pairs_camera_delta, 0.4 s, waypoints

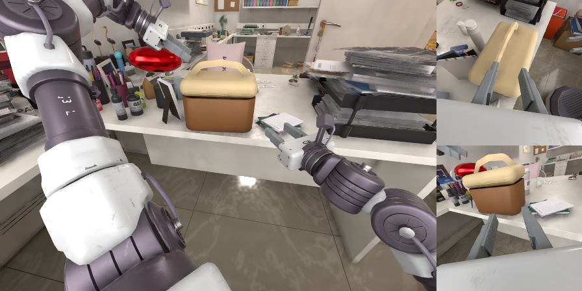R 160 -46 498, -32 -52 79, 94 -25 21, 48. L -95 -295 596, 78 36 51, 10 73 -67, 40. Camera 372, 0 -81 -58

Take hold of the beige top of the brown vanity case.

R: position x=-23 y=-19 z=+58 rotation rx=+0.6 ry=-4.1 rz=+3.5 | L: position x=+33 y=-13 z=+32 rotation rx=+1.9 ry=+3.0 rz=+8.3
